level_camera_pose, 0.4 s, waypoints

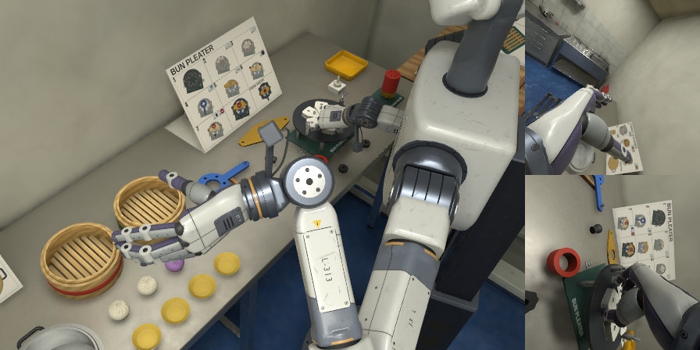R 263 1129 1235, 10 84 53, -98 1 18, 26, tips 13 18 124, 14 73 125, 6 45 63, -10 43 56, -22 42 51. L -137 553 440, -90 22 37, 37 -4 93, 96, tips 15 12 123, 21 -106 124, 4 -106 125, -13 -107 122, -28 -104 102. Base. Camera 1220, 3 74 67, 100 -4 0
R566782559510584553402501518026t500500500i500500500m500500500r500500500l500500500 L466638360410522537537496593096t500500500i500500500m500500500r500500500l500500500 B500500500

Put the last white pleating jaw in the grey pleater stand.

R566782559510584553402501518031t501497500i500504500m500499505r500498504l501498503
